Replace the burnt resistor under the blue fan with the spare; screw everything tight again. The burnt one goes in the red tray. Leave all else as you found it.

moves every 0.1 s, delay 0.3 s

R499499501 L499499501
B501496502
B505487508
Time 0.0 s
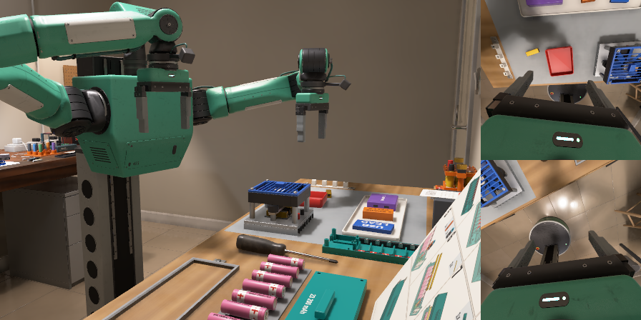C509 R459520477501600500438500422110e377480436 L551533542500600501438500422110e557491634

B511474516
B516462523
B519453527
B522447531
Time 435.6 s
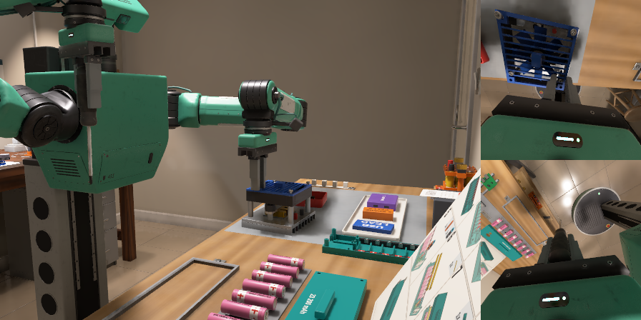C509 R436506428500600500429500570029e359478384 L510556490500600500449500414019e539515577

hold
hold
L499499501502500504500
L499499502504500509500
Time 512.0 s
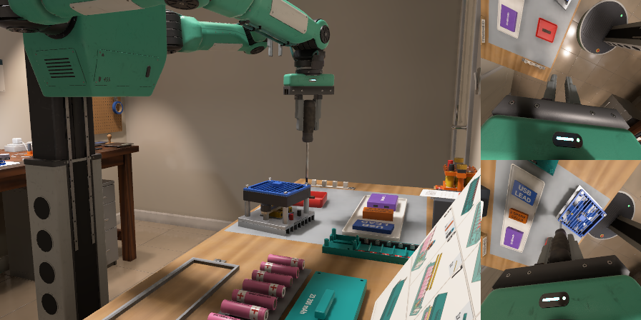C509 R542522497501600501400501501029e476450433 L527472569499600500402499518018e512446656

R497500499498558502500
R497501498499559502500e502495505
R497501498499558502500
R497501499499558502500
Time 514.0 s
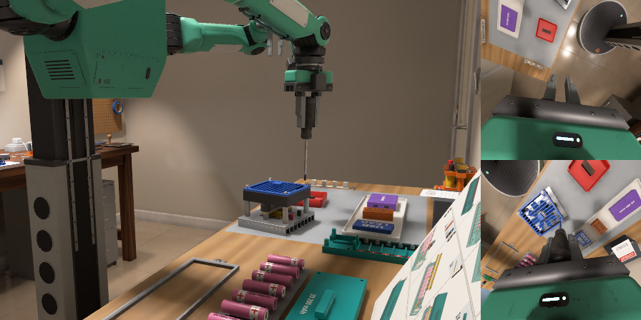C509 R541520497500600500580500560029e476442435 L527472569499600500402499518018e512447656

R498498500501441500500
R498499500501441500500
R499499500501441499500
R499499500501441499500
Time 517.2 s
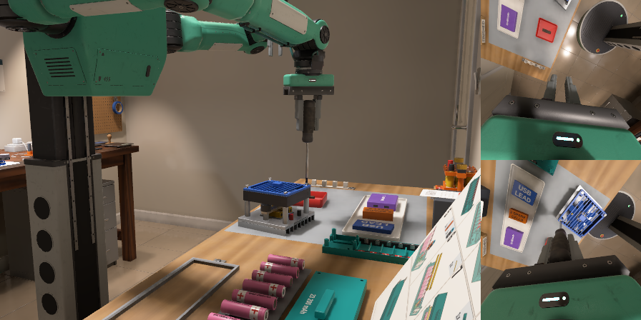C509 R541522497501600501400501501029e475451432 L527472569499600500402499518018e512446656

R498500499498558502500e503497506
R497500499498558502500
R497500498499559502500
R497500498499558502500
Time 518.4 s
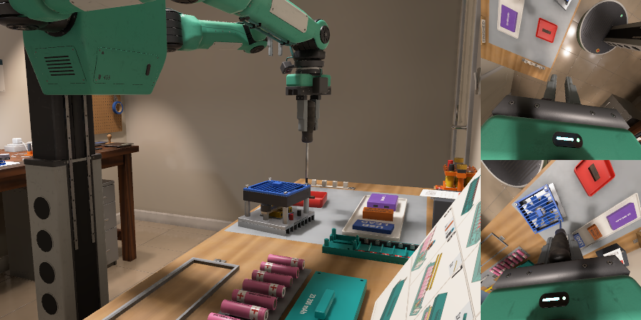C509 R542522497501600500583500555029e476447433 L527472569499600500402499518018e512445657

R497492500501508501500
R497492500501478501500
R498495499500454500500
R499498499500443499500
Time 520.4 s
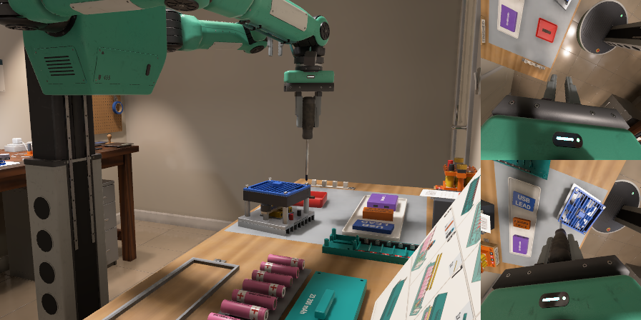C509 R541520497500600500403500474029e475451432 L527472569499600500402499518018e512445657

R498498500500442499500
R498498500500441500500
R498499499500446500500
R499499499500466500500
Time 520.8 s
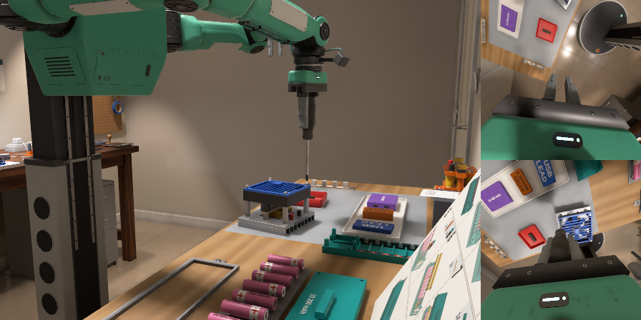C509 R541520497500600500449500414029e475451432 L527472569499600500402499518018e512446656

R499499499500487500500
hold
hold
R498502500
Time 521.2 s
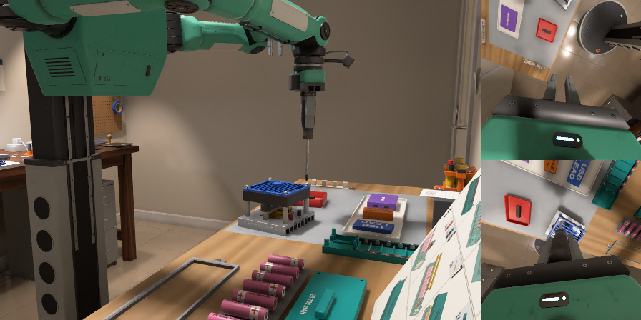C509 R541520497500600500510500401029e475452432 L527472569499600500402499518018e512446656

R498505500501504499500
R499504499500525500500
R499502499500547500500
R499501500499556500500
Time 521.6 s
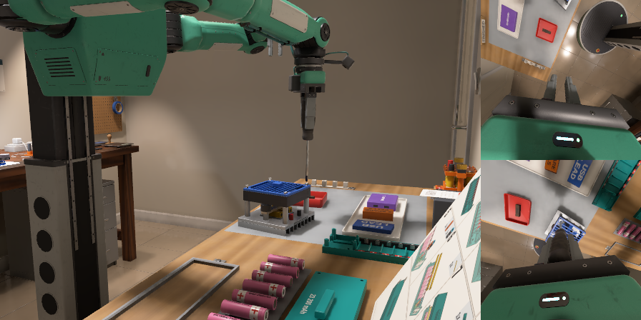C509 R541522497500600500508500400029e475452432 L527472569499600500402499518018e512446656

R499501499499558500500
R499500499499559500500
R499500498499558500500e500497501
R498500498499559500500
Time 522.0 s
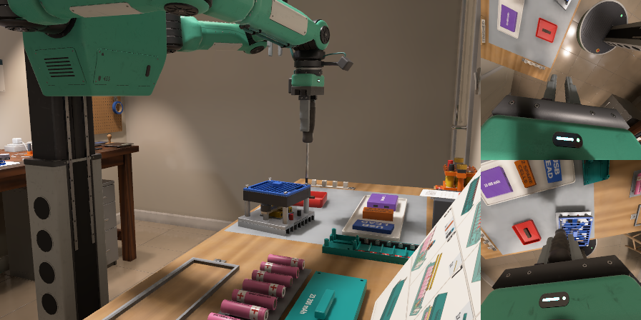C509 R541522497500600500445500417029e475453432 L527472569499600500402499518018e512446656

R498500498499559500500
R498500499498558501500
R499500498499559501500
R498500498499558501500
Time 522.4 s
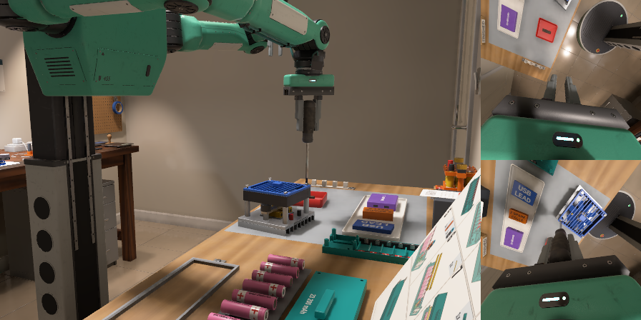C509 R541522497501600501400501501029e475452432 L527472569499600500402499518018e512446656

R498500498499559501500
R498500499498558502500
R498500499498559502500
R497500499499559501500e503497504
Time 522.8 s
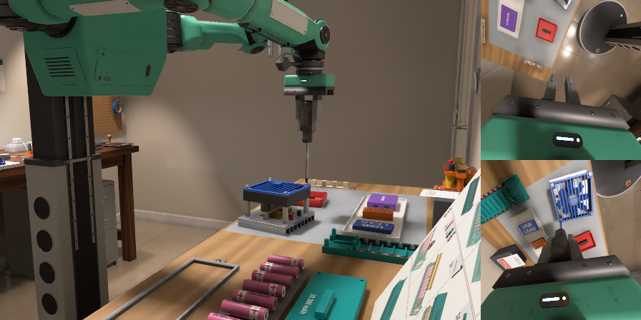C509 R542522497501600501429500571029e475451432 L527472569499600500402499518018e512446656

R497500499499559501500
R497500499499559502500
R497500499499558502500
R497500499500558502500
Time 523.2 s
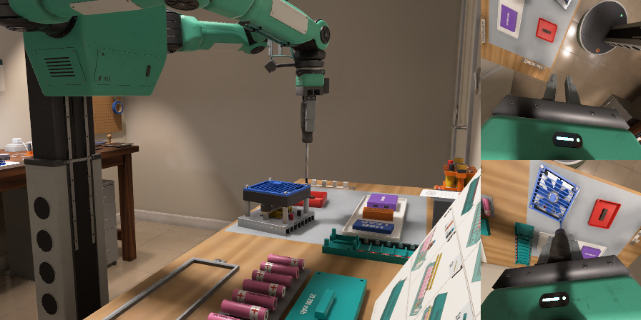C509 R542522497501600500510500599029e476450433 L527472569499600500402499518018e512446656

R497500500500558502500
R497500500500558501500
R497500500500555501500
R497496500500534501500
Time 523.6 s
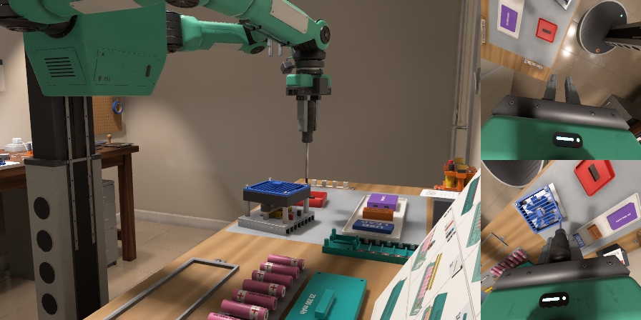C509 R542522496501600500583499555029e476449433 L527472569499600500402499518018e512446656

R498492500500508501500
R498492500500477501500
R499496500501454500500
R499498500501444499500
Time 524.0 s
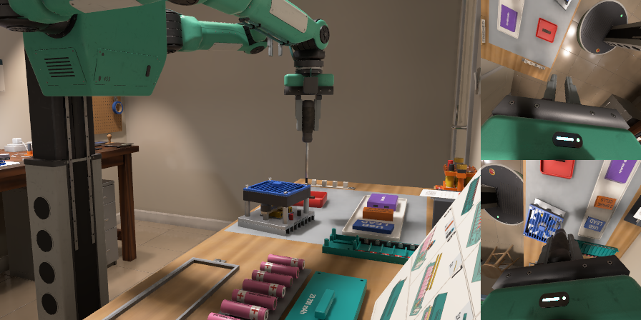C509 R541521497500600500600500497029e476448433 L527472569499600500402499518018e512446656

R499499499501442499500
R498499499500441499500
R499498500500441499500e502500504
R499498500500442499500
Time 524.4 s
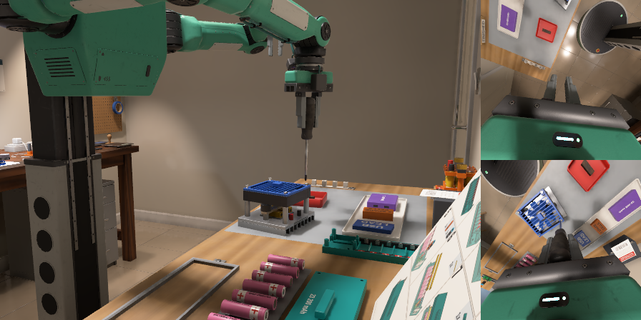C509 R541520497499600500573500568029e476449433 L527472569499600500402499518018e512446656

R499498500501442499500
R498499500501441500500
R498499499501441500500
R499499500501442499500
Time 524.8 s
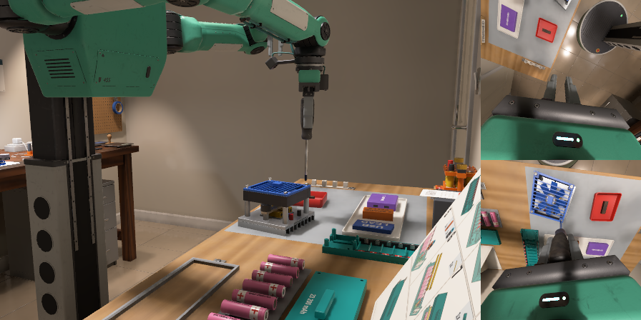C509 R542520497500600500494500600029e476449433 L527472570499600500402499518018e512446656

R498499500500442499500
R498499500500441499500
R498498500501441500500
R498499499501442500500
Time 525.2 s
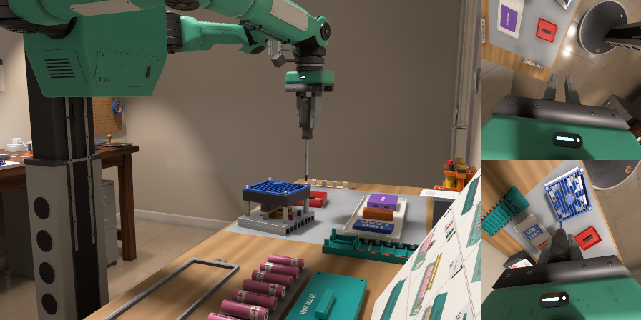C509 R542520497500600500419500559029e475451432 L527472569499600500402499518018e512446656

R498499499500441499500e501500502
R498499500500442499500
R498498500501441500500
R498499500501441500500
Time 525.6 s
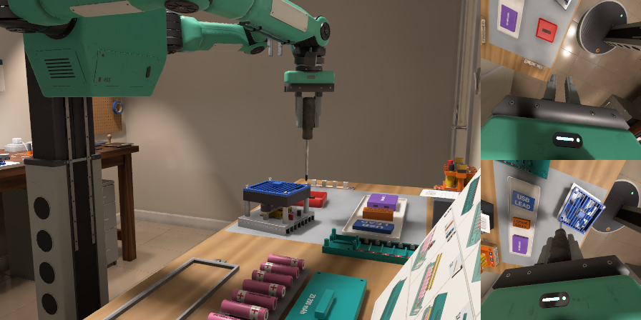C509 R541520497500600500401500485029e475452432 L527472569499600500402499518018e512446656

R499499499500441499500
R498499499500441499500
R498498499501446500500
R498498499500467500500
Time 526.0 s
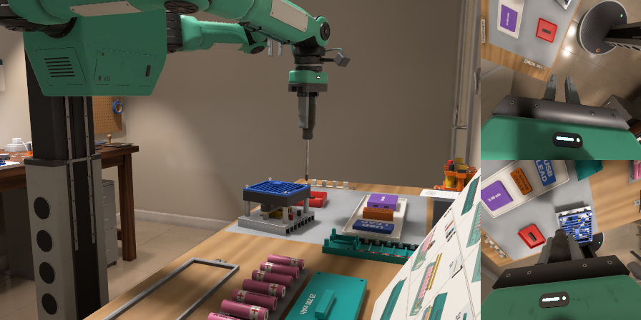C509 R541520497500600500449500414029e475452432 L527472569499600500402499518018e512446656

R498499499500488500500
hold
R499499500
hold
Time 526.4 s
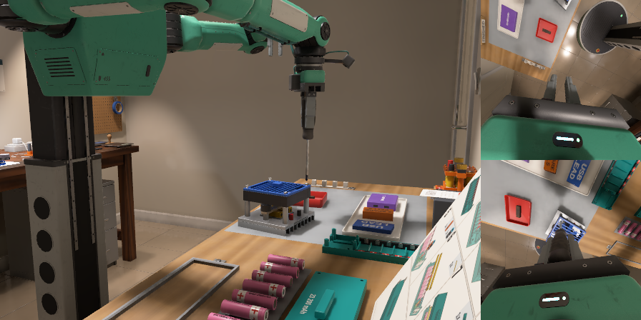C509 R541520497500600500510500401029e475452432 L527472569499600500402499518018e512446656

R498502500
R498505499500504499500
R498505499500524500500
R499502500500546500500
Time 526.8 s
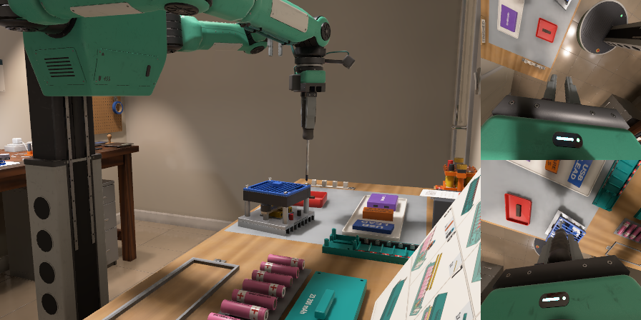C509 R541521497499600500510500401029e475453432 L527472569499600500402499518018e512446656

R499501500499557500500
R499500499499558500500
R499500499499558500500e500497501
R499500499499558500500
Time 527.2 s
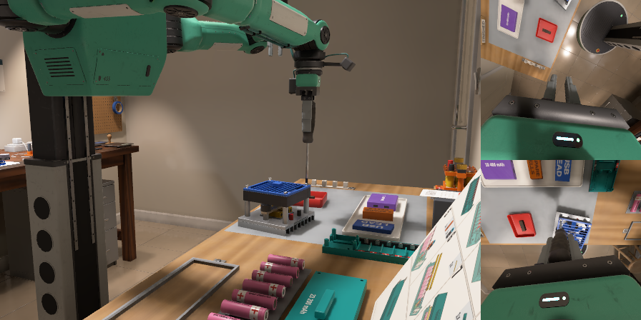C509 R541522497500600500454500411029e475454432 L527472569499600500402499518018e512446656

R499500499499558500500
R498500498499559500500
R498500498499559501500
R498500498499559501500
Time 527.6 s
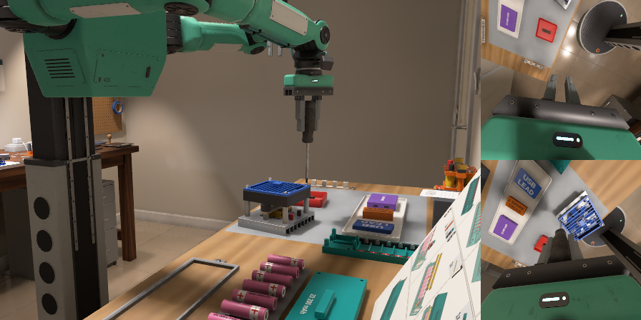C509 R542522497500600501402500479029e475452432 L527472569499600500402499518018e512446656

R498500499498559501500
R498500499498558501500
R498500498499558502500
R498500498499558502500
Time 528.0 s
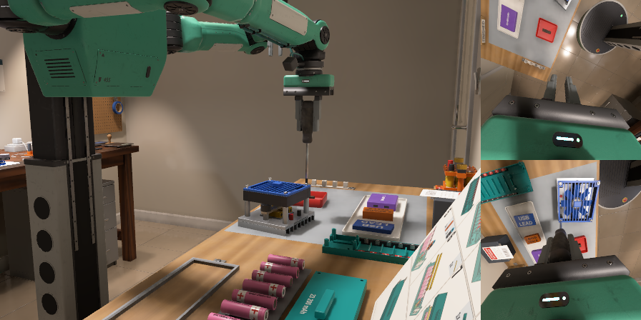C509 R542522497501600501416500554029e475452432 L527472569499600500402499518018e512446656

R497500498499559502500
R497500499499559501500
R497500499499559502500
R497500500499558502500
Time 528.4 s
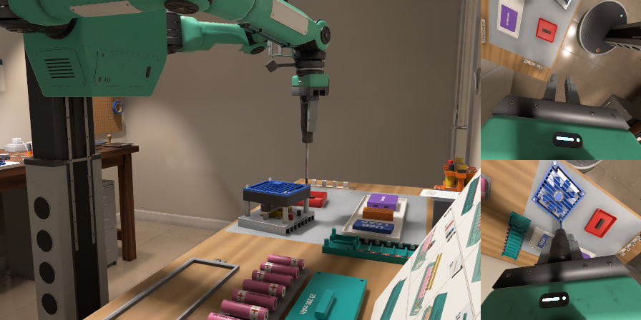C509 R542522497501600501499499600029e475452432 L527472569499600500402499518018e512446656

R497500500499558502500
R497500500499559502500
R497500500500559501500
R497500500500554501500e501496503
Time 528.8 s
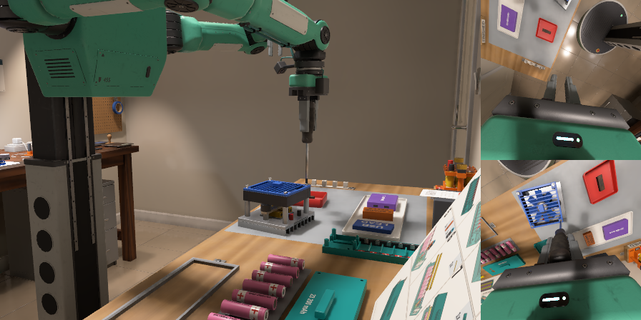C509 R542522497501600500577500564029e476451433 L527472569499600500402499518018e512446656

R497496500500534501500
R498492500500508501500
R498492500500477501500
R498495499501453500500
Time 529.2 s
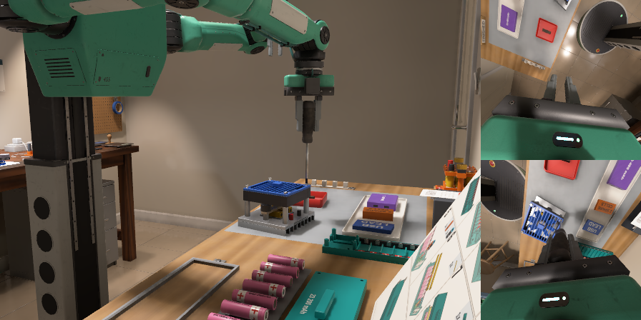C509 R541522496500600500600499499029e476449433 L527472569499600500402499518018e512446656

R498498499501444499500
R499499499501442499500
R499499500500441499500
R499499500500441499500
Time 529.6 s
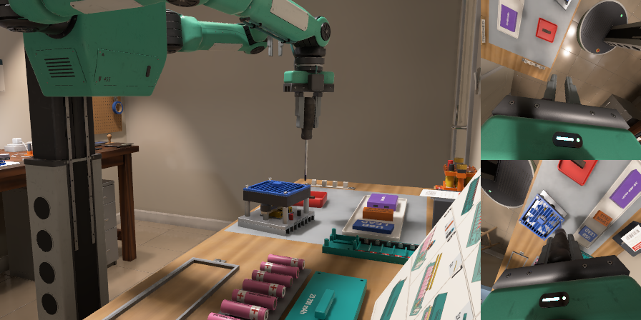C509 R541520497499600500591501541029e476449433 L527472570499600500402499518018e512446656

R499498500501442500500
R499498500501442500500
R498499500501441499500
R498499500501441499500
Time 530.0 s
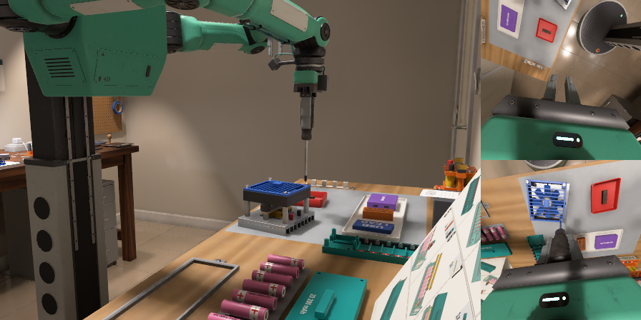C509 R541520497500600499526501596029e476450433 L527472569499600500402499518018e512446656

R498499499500442499500
R498499500500441499500
R498499500501442500500
R499499500501442500500
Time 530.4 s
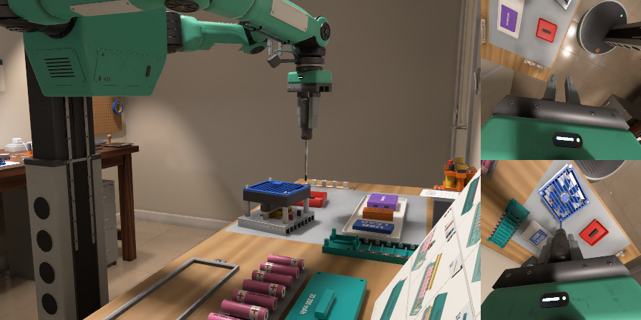C509 R541520497500600500434501575029e475451432 L527472569499600500402499518018e512446656

R499498499501441499500
R498498500500441499500
R498499500500442500500e501498503
R498499500500441500500
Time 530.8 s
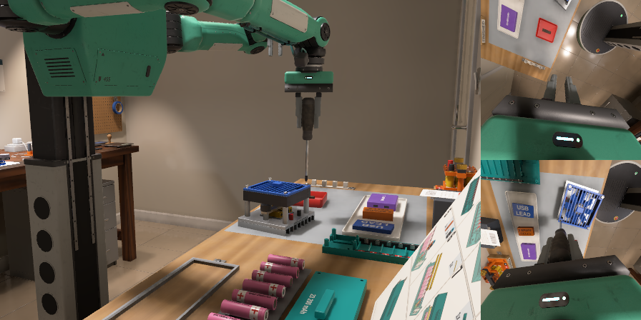C509 R542521497500600500400500507029e475452432 L527472569499600500402499518018e512446656

R498498499501442499500
R498499499501441499500
R498499499500441500500
R498499499500445500500
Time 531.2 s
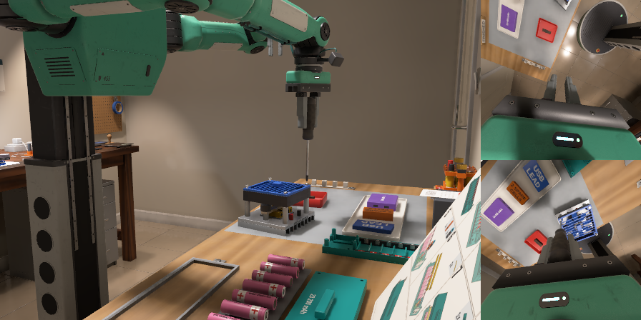C509 R541520497500600500431500427029e475452432 L527472569499600500402499518018e512446656

R499498500500466500500
R499498500500488500500
hold
R498499499
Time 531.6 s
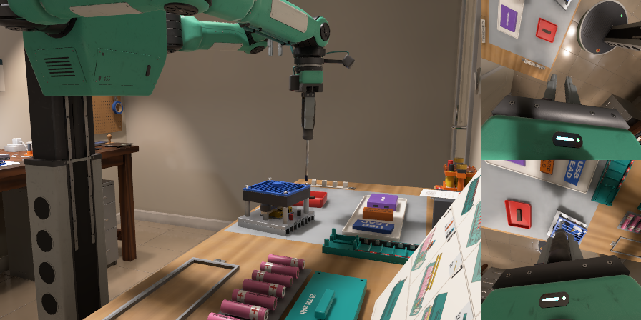C509 R541520497500600500506500400029e475453432 L527472569499600500402499518018e512446656

hold
hold
R498502500
R498505500500504499500
R498505499500525500500
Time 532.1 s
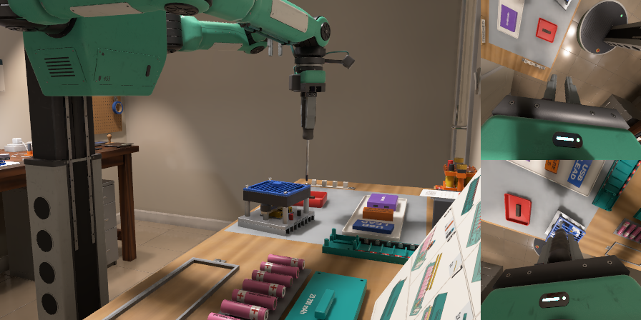C509 R541520497500600500511500401029e475453432 L527472569499600500402499518018e512446656

R499503499500546500500
R499501499500556500500
R499501499499558500500
R499501499499559500500
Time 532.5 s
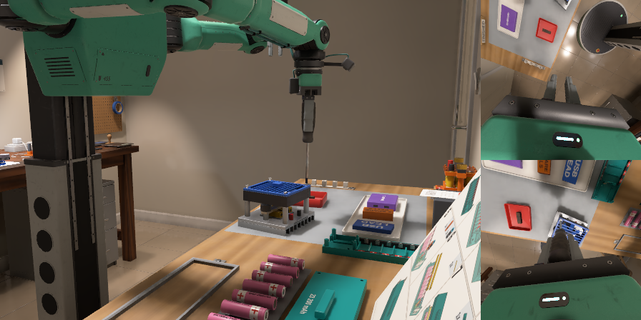C509 R541522497500600501485500401029e475454432 L527472569499600500402499518018e512446656

R499501499499559500500
R499501498499559501500
R499501498499559501500
R498501498498559501500
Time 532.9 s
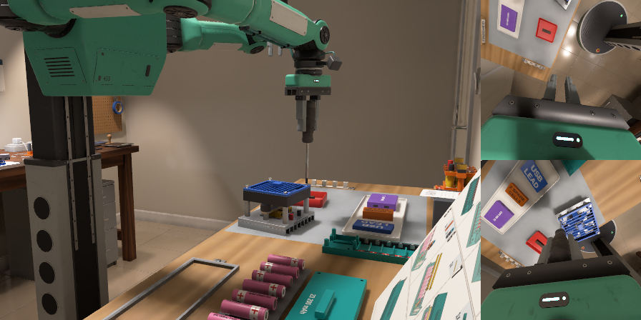C509 R541522497500600501414501448029e475454432 L527472569499600500402499518018e512446656

R497500498498559501500e503496505
R497500498498558501500
R497500498498558501500
R497500498499558501500
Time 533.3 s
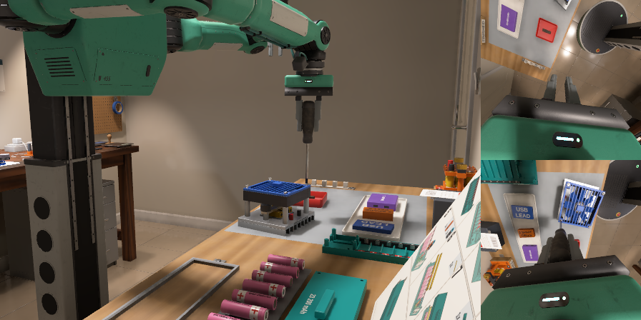C509 R542522497501600501410500544029e475453432 L527472569499600500402499518018e512446656

R497500498499559502500
R497500499499559502500
R497500499499558502500
R497500499499558502500
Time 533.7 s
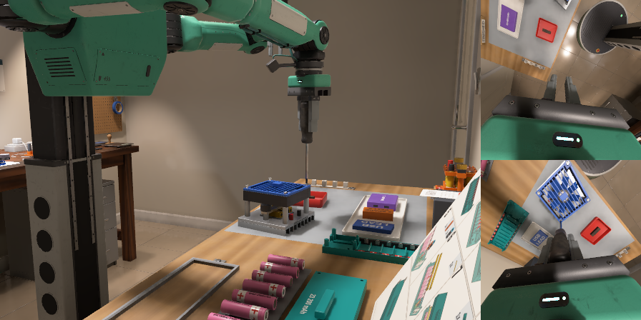C509 R542523497501600501466500594029e475452432 L527472569499600500402499518018e512446656

R497500499499559502500
R497500499500559502500
R497500499500558502500
R497500500500558502500
